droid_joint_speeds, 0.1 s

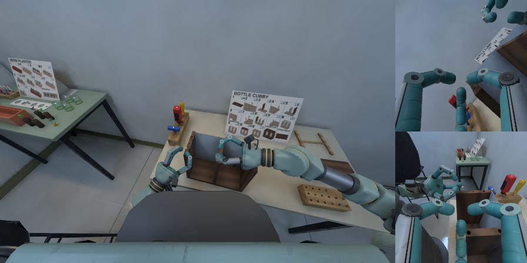R joints 27 61 -49 137 -109 30 -88, 368 -75 302, 30 91 -30, 78 -41 -47, 26, tips 0 -21 132, 18 10 132, -18 11 132. L joints -17 14 -18 123 -55 16 126, 402 55 277, 76 -56 32, -45 -82 -35, 22, tips 0 19 132, 16 -9 132, -17 -10 133. Torso joints 436. Base. Head 0 49. Camera 101 -2 729, 66 0 -75, 0 -100 0

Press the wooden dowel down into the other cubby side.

[0.72, -0.35, -0.24, 0.11, -0.66, 1.21, 0.42, 0.84, 0.000, 0.000, 0.000, 0.000, 0.000, 0.000, 0.000, 0.000, 0.000, 0.42, 0.87, -0.30, 0.39, 0.29, -0.54, 0.55, 0.63, 0.000, 0.037, 0.040, 0.056, -0.035, 0.081, -0.054, -0.033, 0.070, 0.000, 0.000, 0.000, 0.00, 0.00, 0.00]
